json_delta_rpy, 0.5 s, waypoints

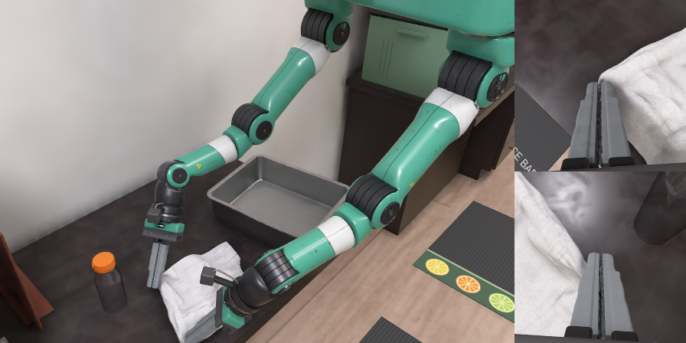R 590 -86 765, 50 38 -78, 61 -80 0, 2. L 594 88 765, 55 -38 -74, -57 -82 0, 2. Base. Camera 815 588 1524, -50 -66 -56, -80 60 0

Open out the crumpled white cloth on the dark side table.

{"right": {"position": {"x": 0.0, "y": 0.1, "z": 3.1}, "rotation": {"roll": 0.0, "pitch": 0.0, "yaw": -0.1}, "grip": 0.31}, "left": {"position": {"x": -0.1, "y": 0.0, "z": 3.0}, "rotation": {"roll": 0.0, "pitch": 0.0, "yaw": 0.1}, "grip": 0.30}, "base": {"forward": -0.1, "left": 0.0, "turn_left": 0.0}}
